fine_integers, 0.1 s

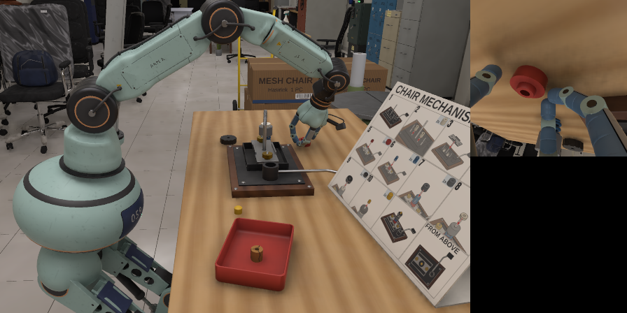R 479 287 863, -33 31 -89, -68 -73 0, 39, tips 0 -67 147, 7 3 146, -7 3 146. Base. Camera 454 -907 1304, -14 91 -39, 99 15 0
47933,28682,86256,-26977,10679,6428,3875,0,-6685,14669,725,325,14598,-657,326,14620,0,0,0

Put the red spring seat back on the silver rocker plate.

47963,28748,85825,-26969,10680,6385,3678,0,-6710,14647,581,301,14580,-499,296,14562,-7,-1,0
